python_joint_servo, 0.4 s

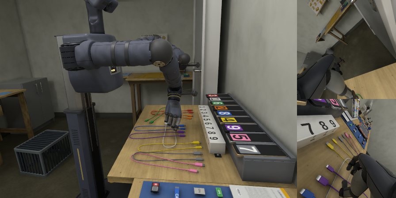R joints 92 1 -123 92 -89 95 -18, 424 -57 41, -19 -4 -98, 24 -97 -1, 20, tips 16 20 107, 17 65 108, 6 44 74, -10 40 66, -22 39 60. L joints 112 63 -130 111 -95 105 -28, 389 413 144, -18 -7 -98, 34 -94 0, 71, tips 15 12 123, 15 -104 124, 6 -43 74, -10 -40 67, -21 -39 60. Torso joints 705. Base. Camera 535 -877 432, -26 93 -28, 97 25 -5
right.servo_j([1.603, 0.012, -2.147, 1.598, -1.549, 1.656, -0.314])
right.gripper.move(0.020)
right.move_thumb(0.016, 0.020, 0.107)
right.move_index(0.017, 0.065, 0.108)
right.move_middle(0.006, 0.044, 0.074)
right.move_ring(-0.010, 0.040, 0.066)
right.move_little(-0.022, 0.039, 0.060)
left.servo_j([1.957, 1.094, -2.268, 1.944, -1.652, 1.839, -0.494])
left.gripper.move(0.071)
left.move_thumb(0.015, 0.012, 0.123)
left.move_index(0.015, -0.104, 0.124)
left.move_middle(0.006, -0.043, 0.074)
left.move_ring(-0.010, -0.040, 0.067)
left.move_little(-0.021, -0.039, 0.060)
torso.move(0.705)
base.move(0.000, 0.000, 0.000)

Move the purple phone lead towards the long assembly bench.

right.servo_j([1.506, 0.037, -2.125, 1.534, -1.706, 1.618, -0.463])
right.gripper.move(0.003)
right.move_thumb(0.017, 0.033, 0.103)
right.move_index(0.020, 0.053, 0.102)
right.move_middle(0.006, 0.044, 0.072)
right.move_ring(-0.010, 0.041, 0.064)
right.move_little(-0.021, 0.040, 0.058)
left.gripper.move(0.072)
left.move_index(0.016, -0.106, 0.124)
left.move_ring(-0.010, -0.039, 0.067)
left.move_little(-0.021, -0.039, 0.059)
